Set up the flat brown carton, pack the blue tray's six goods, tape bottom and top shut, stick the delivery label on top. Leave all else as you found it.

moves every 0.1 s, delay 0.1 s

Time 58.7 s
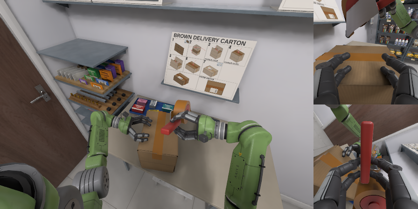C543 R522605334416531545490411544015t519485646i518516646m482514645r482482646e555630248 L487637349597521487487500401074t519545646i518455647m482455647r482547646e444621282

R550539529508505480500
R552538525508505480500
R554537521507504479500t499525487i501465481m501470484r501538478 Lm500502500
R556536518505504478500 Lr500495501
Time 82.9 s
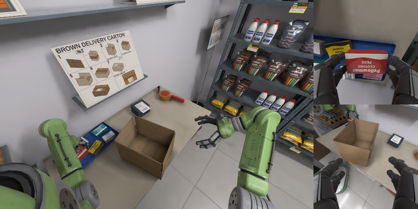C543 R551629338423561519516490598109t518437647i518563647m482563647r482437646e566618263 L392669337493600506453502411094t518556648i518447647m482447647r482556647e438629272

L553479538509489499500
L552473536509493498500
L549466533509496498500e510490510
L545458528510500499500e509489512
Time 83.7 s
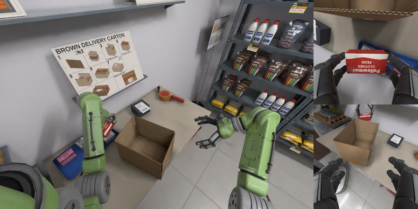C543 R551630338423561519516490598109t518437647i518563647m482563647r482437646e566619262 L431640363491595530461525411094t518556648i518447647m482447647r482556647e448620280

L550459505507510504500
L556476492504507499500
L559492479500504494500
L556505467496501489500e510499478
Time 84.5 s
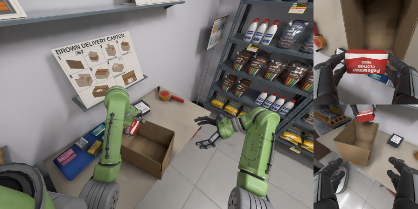C543 R551630338423561519516490598109t518437647i518563647m482563647r482437646e566619263 L469629352505594533455531416094t518556648i518447647m482447647r482556647e455616270

hold
hold
hold
hold
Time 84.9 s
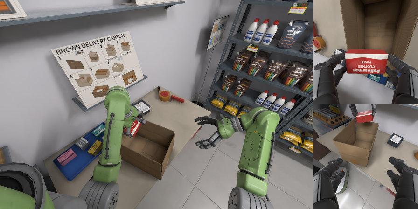C543 R551630338423561519516490598109t518437647i518563647m482563647r482437646e566619262 L469630351505595532456531416094t518556648i518447647m482447647r482556647e455616270

L499499498
hold
hold
hold
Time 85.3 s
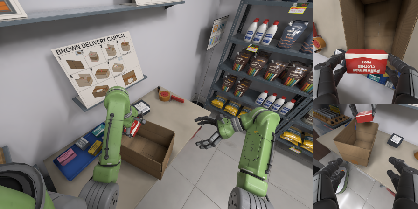C543 R551630338423561519516490598109t518437647i518563647m482563647r482437646e566619263 L469630351505595532456531416094t518556648i518447647m482447647r482556647e455616270

L500519500492500501500
L500539500485500502500
L500549501482500503500
L500550501483501503500
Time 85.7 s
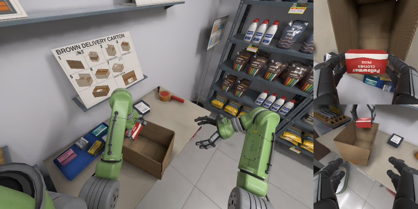C543 R551630338423561519516490598109t518437647i518563647m482563647r482437646e566619263 L469643352503599515455515412094t518556648i518447647m482447647r482556647e456616274

L500552501486501502500
L499553499491500501500
L499553498
L499552498500500501500
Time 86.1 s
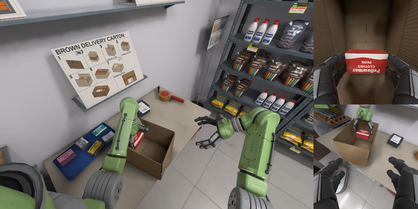C543 R551630338423561519516490598109t518437647i518563647m482563647r482437646e566619262 L469665351500600499454500411094t518556648i518447647m482447647r482556647e456622277

L500548498
L500542499501500500500
L500533500
L499524500
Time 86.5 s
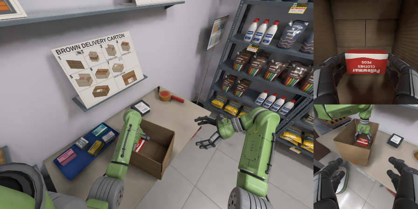C543 R551630338423561519516490598109t518437647i518563647m482563647r482437646e566619262 L469683351500600499454499411094t518556648i518447647m482447647r482556647e456630276

L499512499
hold
hold
Lm500521500r500473500
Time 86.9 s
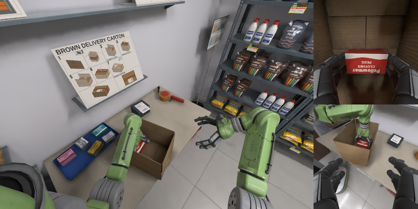C543 R551630338423561519516490598109t518437647i518563647m482563647r482437646e566619262 L469687351500600500454500411094t518556648i518447647m482447647r482556647e456631275

Lt500492501i500516500m500516500r500480501
L500500499t500497501i500506501m500505501r500493501
Lt500501500i500499500m500499500r500501500
Lt500501500i500499500m500499500r500501500
L500499499t500501500i500499500m500499500r500501500
L500496499t500502500i500498500m500498500r500502500
L500490499t500505499i500494500m500494500r500505500
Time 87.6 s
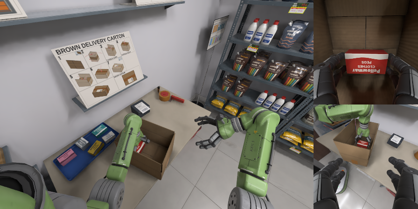C543 R551630338423561519516490598109t518437647i518563647m482563647r482437646e566619262 L469686351500600500454500411100t518560648i518444647m482444647r482559647e456631275

L499472500t500505499i500493500m500493500r500506500
L500455499t500503499r500503500
L500445499
L500444499500500500500i500499499m500499499
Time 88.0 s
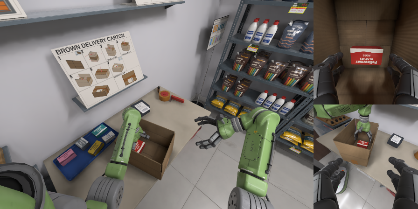C543 R551630338423561519516490598109t518437647i518563647m482563647r482437646e566619262 L469670351500600501454501411111t518564647i518437647m482438647r482564647e456625276

L499444499502500500500m500499499
L499445499506500499500
L499446498511500498500i500499500
L499447497515500497500e498495487
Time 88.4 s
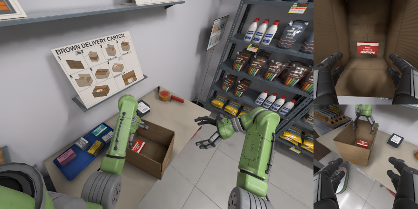C543 R551630338423561519516490598109t518437647i518563647m482563647r482437646e566619262 L469648351502599510454510411111t518564647i518437647m482437647r482564647e456615274

L499449496517500497500
L499454497517500497500
L500470498511500498500
Re500499501 L500489499e500505501
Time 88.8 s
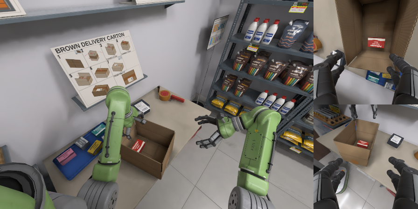C543 R551629338423561519516490598109t518437647i518563647m482563647r482437646e566618263 L469629351506595532455531416112t518564647i518436647m482437646r482564647e455614270

hold
L500500501500500500500
hold
L496499501t500497500i500502500m500503500r500498500
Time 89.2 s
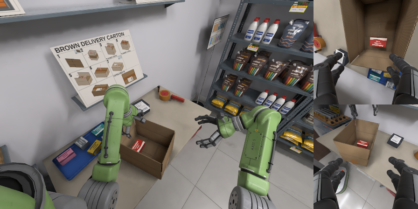C543 R551628338423561519516490598109t518437647i518563647m482563647r482437646e566617262 L469628351506595532455531416112t518564647i518436647m482437646r482564647e455615270

L478496514503501500500t500491500i500508500m500509500r500492500
L459494529505502501500t500488500i500512500m500512500r500489500
L446500533504501504500i500512500m500512500r500489500
L442510527502500506500t500494500i500511500m500505500r500489500
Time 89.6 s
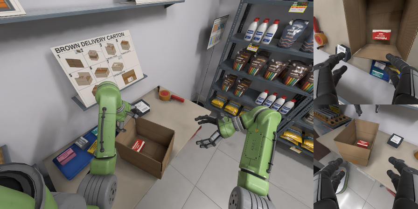C543 R551628339423561519516489598109t518437647i518563647m482563647r482437646e566617263 L455627362504593536453533418090t518553647i518447647m482448646r482553647e452615278

L442524516499499507500t500496500i500505500m500505500r500495500
L444534506496498507500t500495500i500504500m500504500r500495500
L448540496495497506500t500503500i500505500m500506500r500495500
L449541489496497504500t500493500i500520498m500519499r500481498
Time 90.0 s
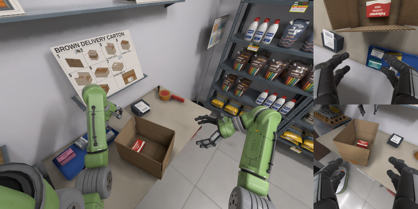C543 R551628338423561519516490598109t518437647i518563647m482563647r482437646e566617262 L432640365496595531452525416079t518549647i518454647m482453646r482546647e446621281

L447539485498497502500t500498500i500501500m500501500r500499500
L445536483499498500500t500492500i500505500m500506500r500495500
L443533484498499499500t500501500i500491501m500492501r500509501
L441531486495501498500t500501500i500494500m500494500r500506500
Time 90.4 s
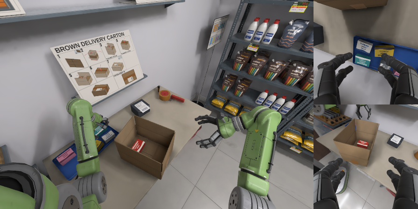C543 R551628338423561519516490598109t518437647i518563647m482563647r482437646e566617263 L410655360495596527455522414067t518544647i518460647m482460647r482540647e440628278

L440530493492503498500
L440530499488505498500
L441530506484506499500
L445527510483506500500
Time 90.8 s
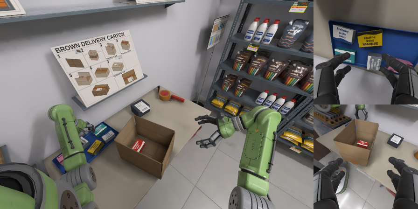C543 R551628338423561519516490598109t518437647i518563647m482563647r482437646e566617263 L385668359500599511450510414075t518546647i518455647m482454647r482545647e426623289

L464516507488504500500
L486504502
hold
hold
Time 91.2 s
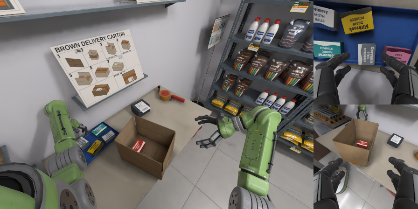C544 R551628338423561519516490598109t518437647i518563647m482563647r482437646e567617262 L376673360501600500447501415075t518546647i518455647m482454647r482546647e419617297

L502498498
L500500499500500501500
L500506500t500498500i500504500m500504500r500497500
L501518501t500494500i500509500m500509500r500491500
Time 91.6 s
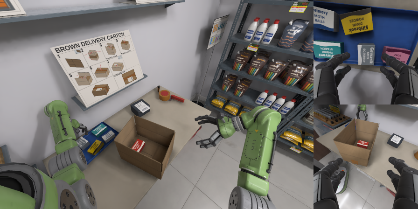C543 R551628338423561519516490598109t518437647i518563647m482563647r482437646e566617262 L376673361500600500447500415074t518545647i518455647m482455647r482545647e419618297

L501526500500499501500t500499500i500501500m500501500r500499500
L501525499i500497500r500502500
L502521498
L502520498
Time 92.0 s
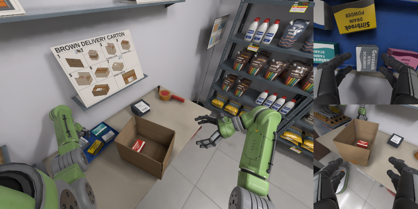C543 R551628338423561519516490598109t518437647i518563647m482563647r482437646e566617262 L376684361500600500447500415072t518544647i518456647m482456647r482544647e420621297

L501516499i500499500
hold
L501501499
hold
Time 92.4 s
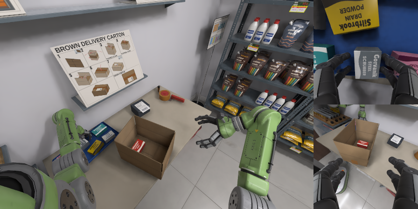C543 R551628338423561519516490598109t518437647i518563647m482563647r482437646e566617262 L376689361499600500447500415073t518544647i518456647m482456647r482544647e420622297

hold
hold
hold
L501498500
L502498500
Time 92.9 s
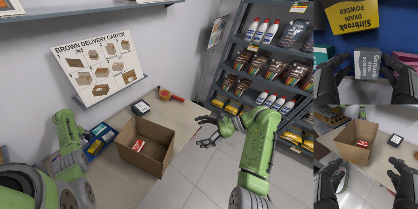C543 R551628338423561519516490598109t518437647i518563647m482563647r482437646e566617262 L376688361499600500447500415073t518544647i518456647m482456647r482544647e420622297

hold
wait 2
Lt500495500i500505500m500505500r500495500
Lt500490500i500511500m500511500r500489500
Lt500488500i500512500m500512500r500488500
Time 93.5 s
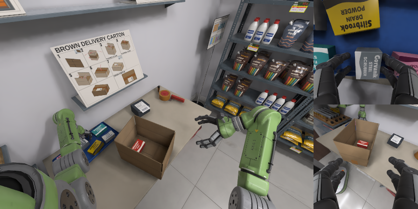C543 R551628338423561519516490598109t518437647i518563647m482563647r482437646e566617262 L377688361499600500447500415068t518542647i518458647m482458647r482542647e420622297

Lt500497500i500505500m500505500r500495500
Lt500487497i500519496m500519496r500481496
Lt500478493i500531490m500531490r500469490
Lt500477493i500532489m500532489r500467489
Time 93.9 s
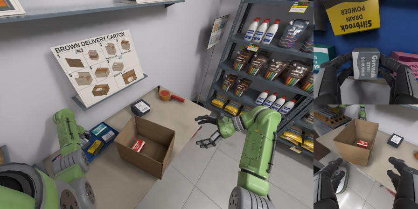C543 R551628338423561519516490598109t518437647i518563647m482563647r482437646e566617262 L377688361499600500447500415050t518533646i518467646m482467646r482533646e420622297

Lt500481495i500528492m500528492r500471492
Lt500483496i500525493m500525493r500475493
Lt500485496i500523494m500523494r500477494
Lt500486497i500521495m500521495r500478495
Li500520495r500479495
L500493498t500487497m500520495r500480495
L500481497
L504467497502503500500i500519496m500519496
L512455495507507501500
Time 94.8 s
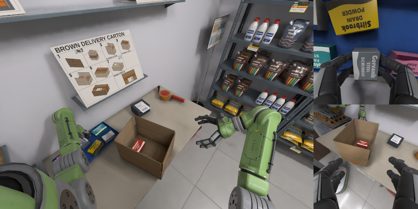C543 R551628338423561519516490598109t518437647i518563647m482563647r482437646e566617262 L377684361499600500447500415051t518533646i518467646m482467646r482533646e421621296

L523451494511511503500
L533454494514515505500
L542460495516518506500
L547465497516519506500r500481496
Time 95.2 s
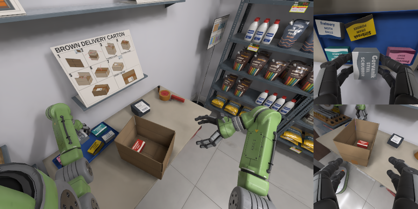C543 R551628338423561519516490598109t518437647i518563647m482563647r482437646e566617262 L386665360495598518433510427051t518533646i518467646m482467646r482533646e431626284

L550465500515519506500
L552462502514520506500
L553459503513521506500
L553457504510521507500
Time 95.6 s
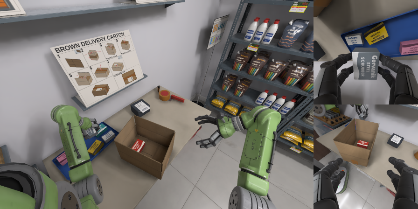C543 R551628338423561519516490598109t518437647i518563647m482563647r482437646e566617263 L407650360494591541414516451051t518533646i518467646m482467646r482533646e441630274

L554458504508520508500
L556460505506519508500
L558465505503518508500
L560469503501517508500
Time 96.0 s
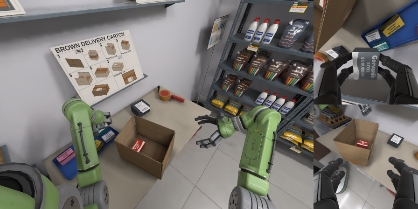C543 R551628338423561519516490598109t518437647i518563647m482563647r482437646e566617263 L429633363496586551403509477051t518533646i518467646m482467646r482533646e447627273

L563476499499517507500
L565483493498518505500
L565491486497519502500
L564498479496520500500
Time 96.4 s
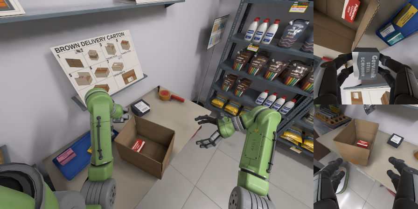C543 R551628338423561519516490598109t518437647i518563647m482563647r482437646e566617262 L455624361500586551400499501051t518533646i518467646m482467646r482533646e453623273

L562504474494521499500
L560508470492521498500
L558511467490520500500
L557513465489519504500
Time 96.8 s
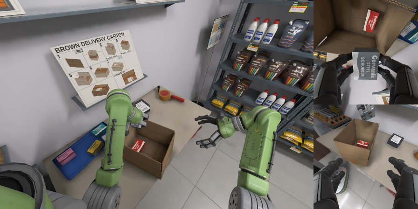C543 R551628338423561519516490598109t518437647i518563647m482563647r482437646e566617263 L481626350514590541404501529051t518533646i518467646m482467646r482533646e457620268

L546512470491515505500
L525507482494508503500
hold
hold
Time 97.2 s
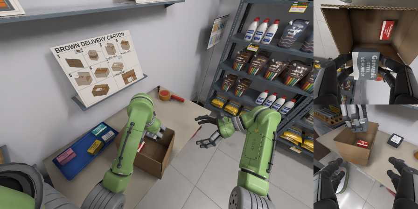C543 R551628338423561519516490598109t518437647i518563647m482563647r482437646e565617263 L496630340514595529411499545051t518533646i518467646m482467646r482533646e460617266

hold
hold
hold
L499500499
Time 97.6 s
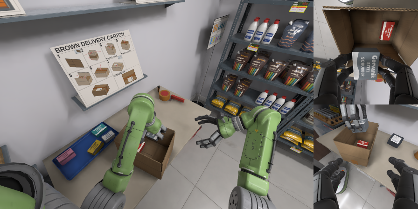C543 R551628338423561519516490598109t518437647i518563647m482563647r482437646e566617263 L496630340514595529411500545051t518533646i518467646m482467646r482533646e460617266

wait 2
L499500499
hold
L499501499
L500517500494500503500
